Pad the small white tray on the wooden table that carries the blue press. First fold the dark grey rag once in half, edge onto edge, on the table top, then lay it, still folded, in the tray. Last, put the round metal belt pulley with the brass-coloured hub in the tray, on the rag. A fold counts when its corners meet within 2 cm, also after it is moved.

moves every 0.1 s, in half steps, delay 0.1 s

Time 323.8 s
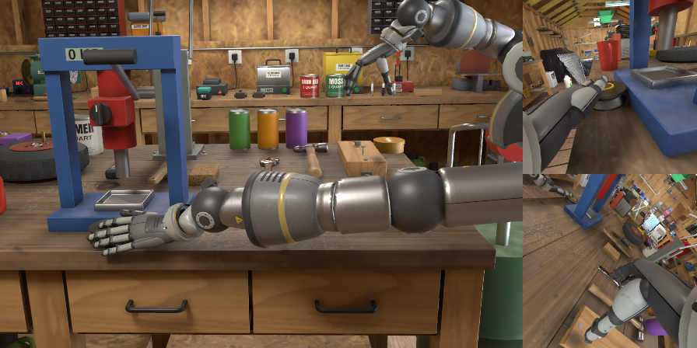C514 R564532576500600500400500503081t513490603i518589604m503590605r489590602l476588586e659511598 L445589483472574561596525514028t547413562i523379581m495366578r485379582l467396571e554554435

L513502515i499502503m512508510
L519500517m513508511
L525500516i499502502m513509511
L531502517m514509511
L532502516m515510512
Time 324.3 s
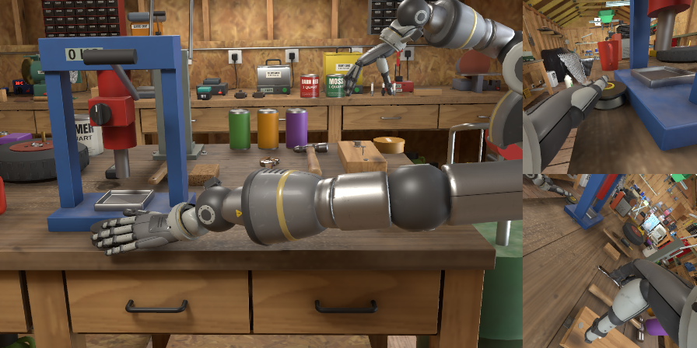C514 R563532576500600500400500503081t513490603i518589604m503590605r489590602l476588586e659511598 L447588483472574561596525514027t547413562i523380582m496368581r485379582l467396571e553551429

L535504517m516510512
L533504518i498501502m516511512
L529504518m517512512
Lm517513512
Li498503503m518513512
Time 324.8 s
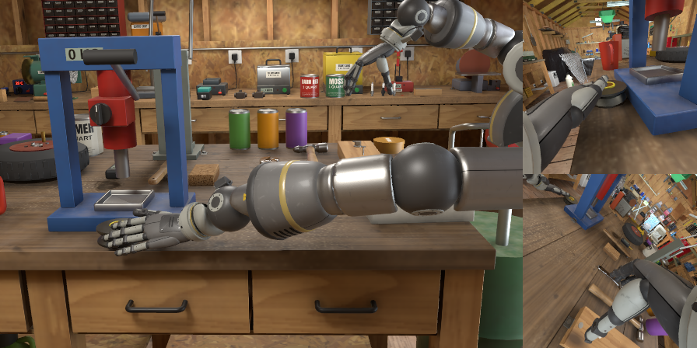C514 R564532575500600500400500503081t513490603i518589604m503590605r489590602l476588586e659511598 L452588482472574561596524515025t547413562i522380582m498370584r485379582l467396571e553543422

L516506521i498504504m518512511
L517506522i498503503m519511510
Li498501500m519512511
Lm520512510
L520506523i498500499m520512510e500502488
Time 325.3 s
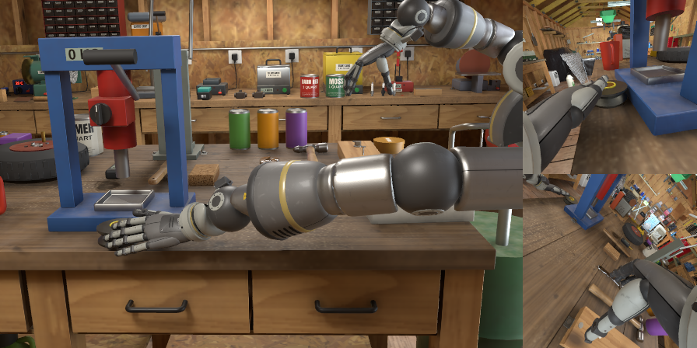C514 R564532575500600500400500503081t513490603i518589604m503590605r489590602l476588586e659511598 L451588482471574561596524516024t547413562i523381582m500371585r485379582l467396571e553543422

L527506523i498499499m521512510e501502481
L535508524m521512510
L542504524m520513510
L544504523m520512509
L543504526i498501502
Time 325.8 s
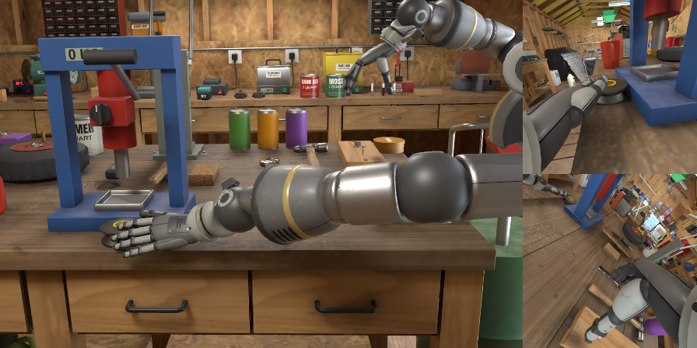C514 R564532575500600500400500503081t513490603i518589604m503590605r489590602l476588586e659511598 L455589481471574561596524516026t547413562i523379580m503371586r485379582l467396571e553544416

L541502523m520512508
L538500522i497503504m520512507
L530498508i497504504
L518498487i497504504
L501500474
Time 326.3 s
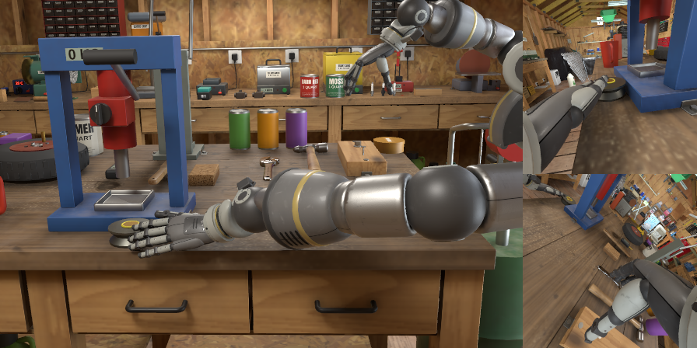C514 R564532576500600500400500503081t513490603i518589604m503590605r489590602l476588586e659511598 L462589480472574561596524515023t547413562i523379581m505377591r485378582l467396571e555546408

L486502469m517506502e501472497
L477502476i496503503m510503501
L472502488m506496495
L470500496i498500501m503494494
L468496500i499499500m493490492e492496546
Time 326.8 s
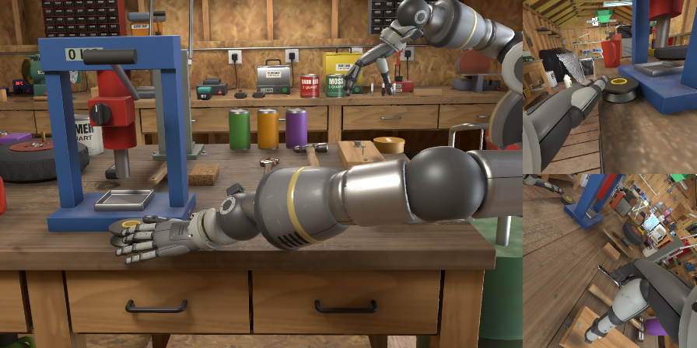C514 R563532576500600500400500503081t513490603i518589604m503590605r489590602l476588586e659511598 L456589475474575561596524511019t547413562i523379581m518384595r485378582l467396571e554540412

L465494504m489492495e493526536
L469502514500500500500m489493495e495550535
L475506524m493495495
L487504530m496496496
L498502533
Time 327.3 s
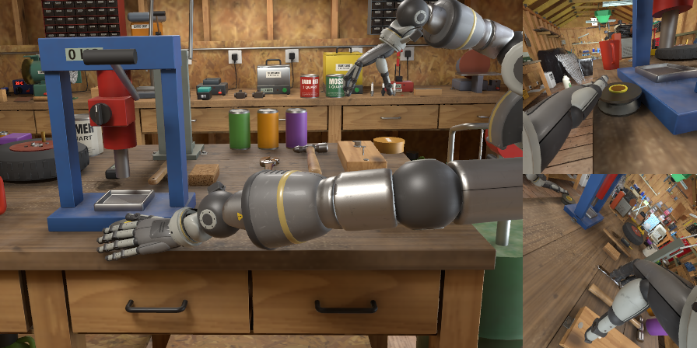C514 R563532576500600500400500503081t513490603i518589604m503590605r489590602l476588586e659511598 L449589478474575561596525511024t547413562i522379582m505373587r485378582l467396571e553548420

L503500533i500502502m499499499
L502502531
L502502520i500502502
Li500500499
Lm501502503
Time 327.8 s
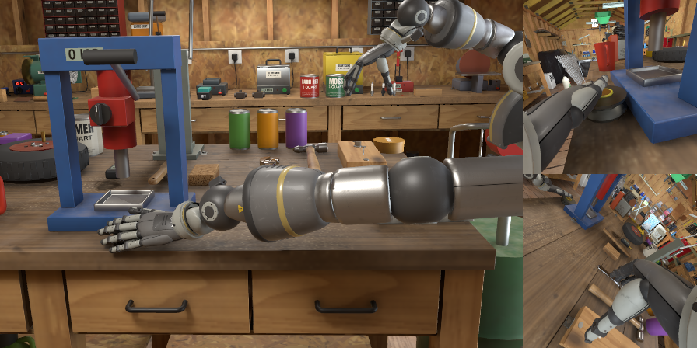C514 R564532576500600500400500503081t513490603i518589604m503590605r489590602l476588586e659511598 L449588484473575561596525511026t547413562i523380582m503368582r485378582l467396571e553549427

Li500499499m501504505
L503504498m501505506
L507504480m501506508
L513504462m500506507
L521504456
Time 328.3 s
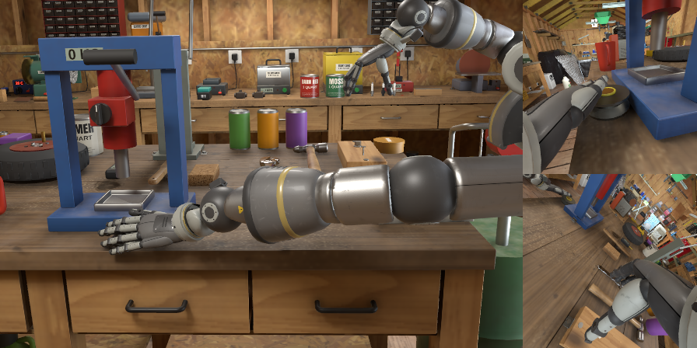C514 R563532576500600500400500503081t513490603i518589604m503590605r489590602l476588586e659511598 L449589482473575561596525511026t547413562i523379581m505370584r485378582l467396571e553548425

L524502465m499501501
L523502491i499501501m499498498e504472475
L519502517e501494490
L512502528m500498498e499510503
L506504531m500499499e498512513
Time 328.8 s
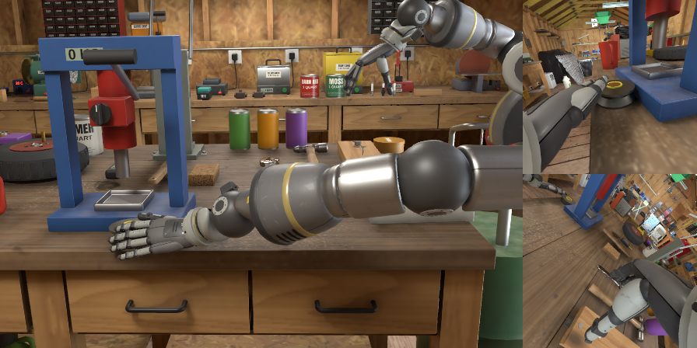C514 R564532576500600500400500503081t513490603i518589604m503590605r489590602l476588586e659511598 L455589479474575561596525511025t547413562i523378579m503372587r485378582l467396571e553541416

L503502533i499502503e498512517
L505502532e498512513
L510502525m506502502e499510503
L517502518i499502502m509503504e501506490
L525502516i499502503m511503505
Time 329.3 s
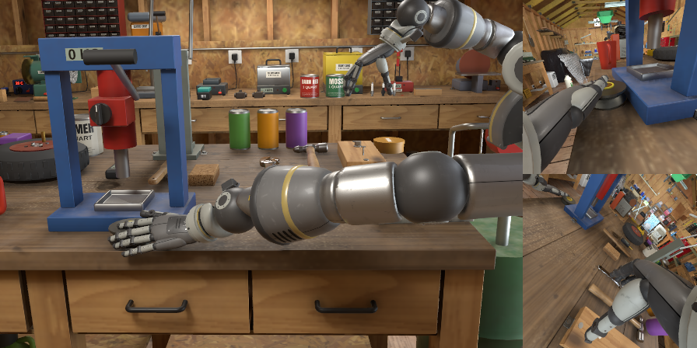C514 R563532576500600500400500503081t513490603i518589604m503590605r489590602l476588586e659511598 L455589483472574561596525513028t547413562i523377579m495368581r485378582l467396571e553545418

L529502514m512502504
L531502514m513504505
L536500514i498503503m514505507
L539500515i498504504m515506507
L537500511m513505506
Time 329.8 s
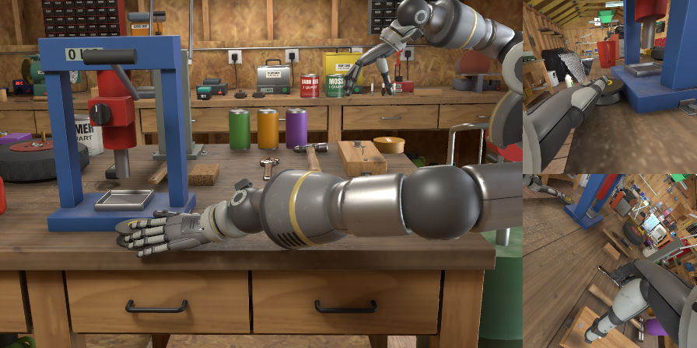C514 R563532576500600500400500503081t513490603i518589604m503590605r489590602l476588586e659511598 L462589483472574561596524514027t547413562i523376577m498370584r485378582l467396571e555547408

L538500513i499506506m514506506
L538500513m515506506
L538500513i498505505e505494481
L536500514i497504504m516506506
L534502515m517506506
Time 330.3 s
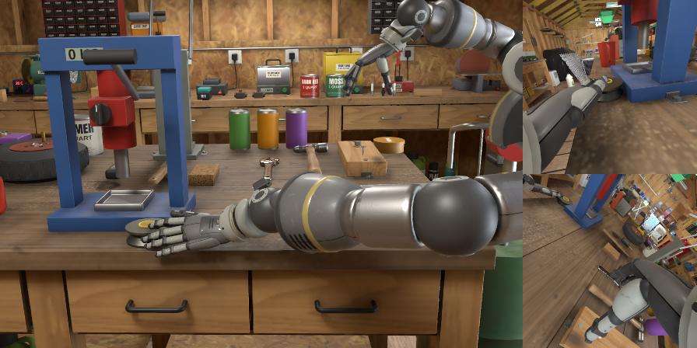C514 R563532576500600500400500503081t513490603i518589604m503590605r489590602l476588586e659511598 L469589482472574561596525514025t547413562i524379580m498371585r485378582l467396571e556549403

L530502515i496503504m518506506
L527502515m519506506
L523500508m519507506
L516496488i495505506m520506505
L508490474495508499500
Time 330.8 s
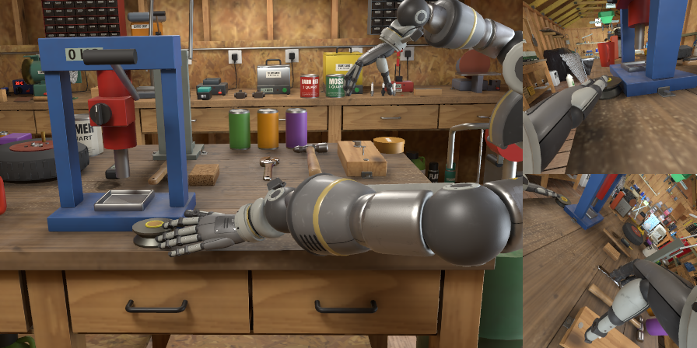C514 R563532576500600500400500503081t513490603i518589604m503590605r489590602l476588586e659511598 L475589482472574561596525514025t547413562i524379580m501373587r485378582l467396571e558550398

L509476472486510499500i494506507m517506503
L512462477475510501500i494505505m513500498e506428490
L517452481469510502500i496503503m510497495e506416499
L519448485466510501500i500499498m511497495
L518454483465508499500i500498498m499496496
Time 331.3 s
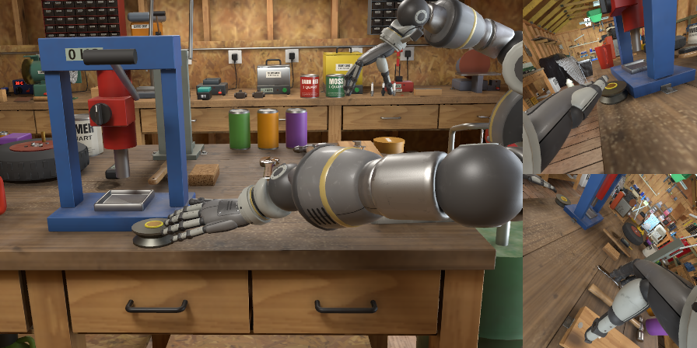C514 R564532576500600500400500503081t513490603i518589604m503590605r489590602l476588586e659511598 L478581475476584548597526503020t547413562i522384586m514378592r485378582l467396571e560537394

L513462483468506497500i500498498m495496496
L508478491483504498500m493496497
Li499498498m496497497
Lm494497498
L500500500
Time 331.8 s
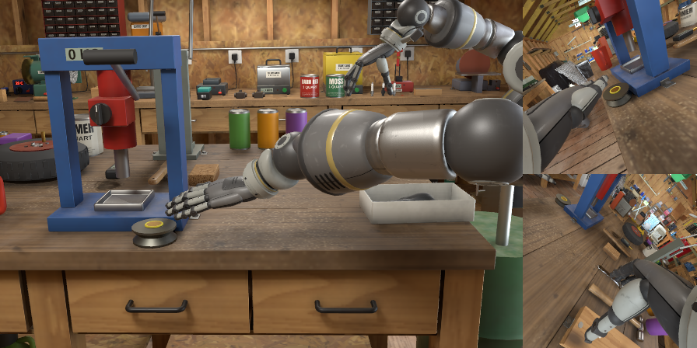C514 R564532576500600500400500503081t513490603i518589604m503590605r489590602l476588586e659511598 L481575472478591534597525495024t547413562i522380582m508373587r485378582l467396571e562525395

Lt501500500m496499499
Lt515511505i499502502m498501501
Lt525537518i498505505m499505503r501502502
Lt514567531i496508507m500512504r503505503l503500500
Lt481586530i496508506m500514503r504509505l506499499
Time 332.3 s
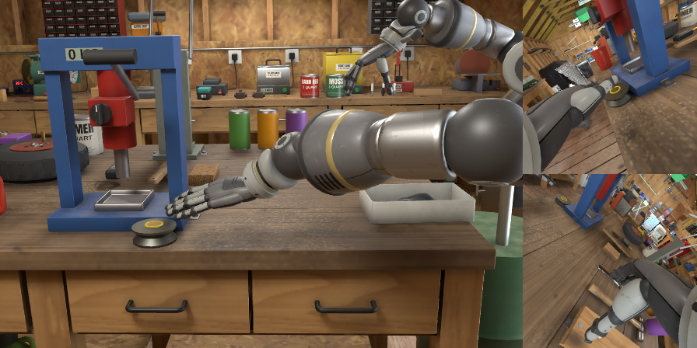C514 R563532576500600500400500503081t513490603i518589604m503590605r489590602l476588586e659511598 L481575472478591534597525495041t566433573i521383585m503375590r485380583l467396571e562525395

Lt445582514m500511500r503506502l506498498
Lt449554499r502503501l504498497
Lt469531490m500502499r501502501
Lt488513491
Lt499506495
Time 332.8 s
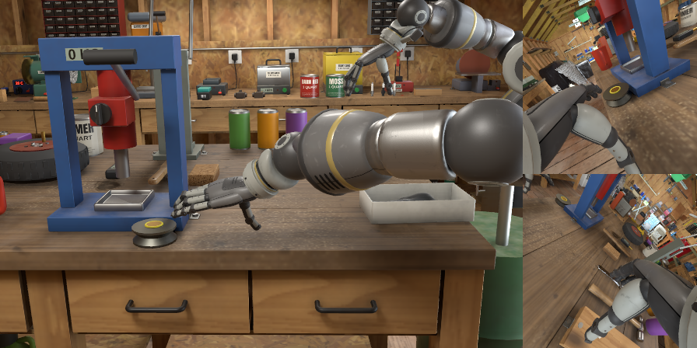C514 R564532576500600500400500503081t513490603i518589604m503590605r489590602l476588586e659511598 L481575472478591534597525495081t515530592i517390590m504389591r489388588l474395569e562525395

Lt497502498l501500501
L492500502495502499500t498501499l501500500
L473502509486506496500
L454500517476510495500
L442500520471512494500e476492583
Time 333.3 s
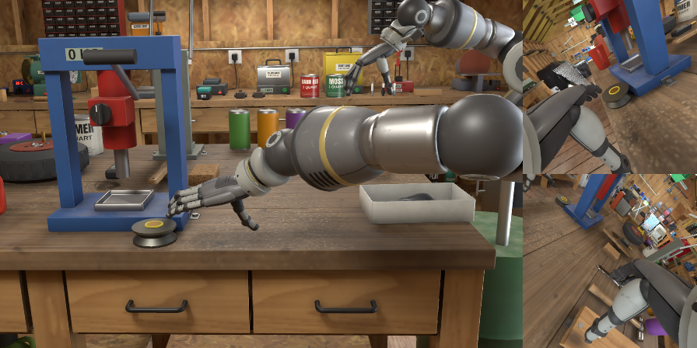C514 R564532576500600500400500503081t513490603i518589604m503590605r489590602l476588586e659511598 L477575473481594528597523491081t512531589i517390590m504389591r489389588l474395570e561525398

L437500523468512493500l500500501
L436502521468512493500
L440508521473512493500l500499500
L446518515482508497500
L457528509
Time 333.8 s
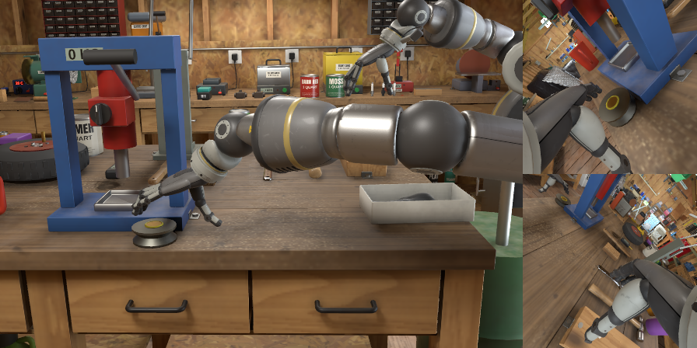C514 R563532576500600500400500503081t513490603i518589604m503590605r489590602l476588586e659511598 L461576478490599505596511476081t512532589i517390590m504389591r489389588l474395570e554529423

L469530502498500501500
L478530499l500499499
L488530500
L500526500499500498500
L513512499498500497500
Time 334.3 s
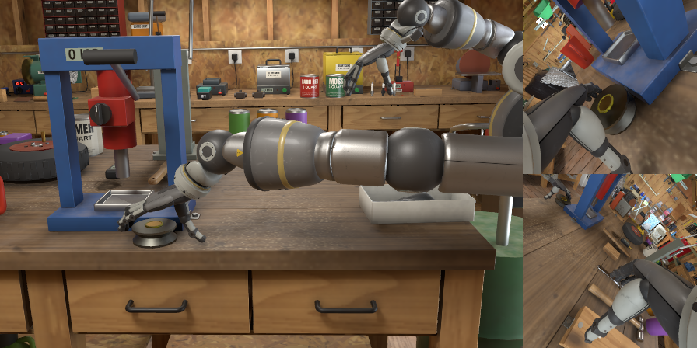C514 R564532576500600500400500503081t513490603i518589604m503590605r489590602l476588586e659511598 L455585479490599503596511475081t512532589i517389589m504389591r490389588l474395570e553541438

L524504498498500492500
L529500497498500492500i501504503
L530500499498500492500
L537500500499500494500i501506504e502466460
L548500500499498494500
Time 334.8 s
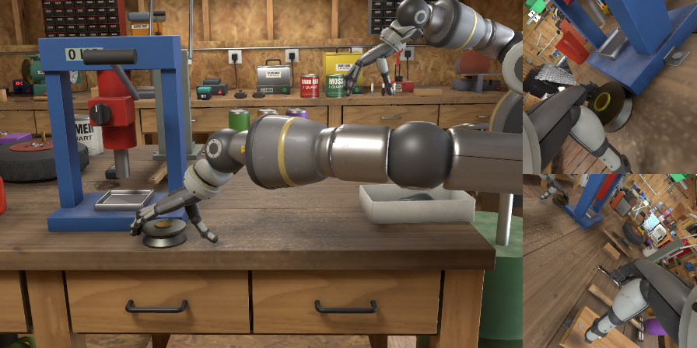C514 R563532576500600500400500503081t513490603i518589604m503590605r489590602l476588586e659511598 L462585478495600502597505475081t512532589i517386586m504389591r490389588l474395569e553537431

L559500498499498494500i501507506
L563500501499498494500i501507505
L557500502499498494500i500506505
L554500506
L555500507i500505504e511466475
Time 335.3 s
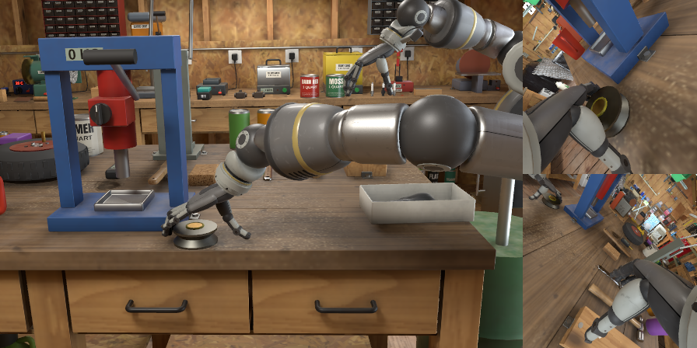C514 R564532576500600500400500503081t513490603i518589604m503590605r489590602l476588586e659511598 L476585478499600501597501477081t512532589i518390589m504389591r490389588l474395569e555527419

L557500511i500505504
L552502509
L536500510e504494486
L510494510i499503502r500501500e497508499
L490488515t500498502m500503502l501502503e494514510
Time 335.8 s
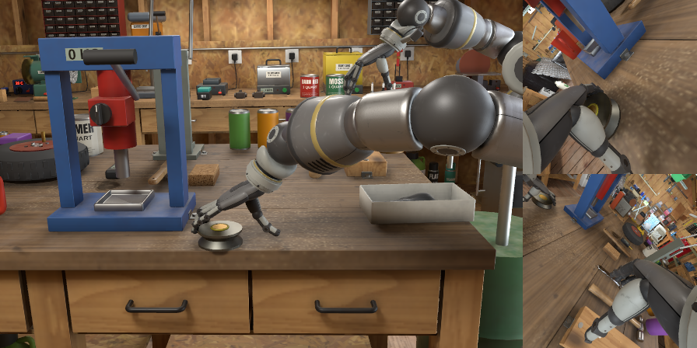C514 R564532576500600500400500503081t513490603i518589604m503590605r489590602l476588586e659511598 L488584481500600500597500477081t512532589i518393592m504389591r489388587l474395569e557521413

L481484515t500495504i500499499m500506504l501504505
L479486516t500493506m500508506l502506507
L479486516t500491507i500498499m500505504
L483488514m500504503l501505505
L491492508t500499501m500504503
